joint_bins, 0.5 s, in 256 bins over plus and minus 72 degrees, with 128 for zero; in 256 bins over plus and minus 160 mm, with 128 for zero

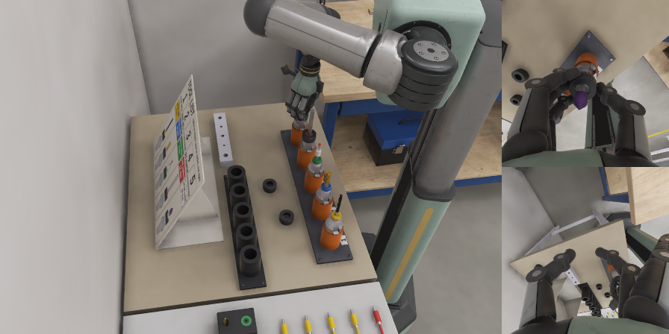R joints 126 69 -128 123 -80 8 -39, 416 -370 1134, 0 1 -100, -100 1 0, 30, tips 0 -24 145, 23 103 129, 0 23 147, -23 99 133. L joints 95 -21 -115 103 -67 -1 -92, 283 -123 998, 3 7 -100, -58 -81 -7, 35, tips 0 23 144, 23 -17 145, 0 -29 147, -23 -15 145. Torso joints 907. Base. Camera 289 984 1951, 9 -66 -74, -99 -15 1

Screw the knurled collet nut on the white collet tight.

128 128 128 128 128 128 128 60 128 128 128 128 128 128 128 128 128 128 128 128 128 128 128 128 128 128 127 80 128 145 133 128 121 130 128 107 133 128 124 128 128 128 128 128
